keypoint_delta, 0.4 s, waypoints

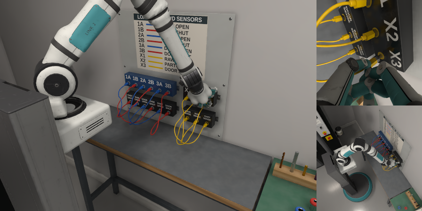R 200 517 999, 34 76 55, 93 -20 -29, 14, tips 0 -8 146, -14 4 120, 15 22 108, -7 7 148, 20 7 92. Base. Camera 1646, -2 46 89, 100 4 0

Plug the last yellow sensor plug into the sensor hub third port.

R503500503512497496486503504t500510494i500500498m500500500r507484490l500500502 B500500500
